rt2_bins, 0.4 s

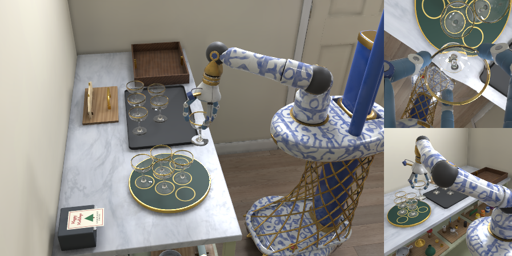R 567 117 260, 22 11 -97, 1 -99 -11, 70, tips 0 -32 146, 43 24 147, -43 23 147. Camera 923 1262 1135, -22 -77 -60, -96 26 1

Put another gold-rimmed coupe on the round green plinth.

0 149 195 110 128 128 176 156 128 128 128 128 128 128 128 128 128
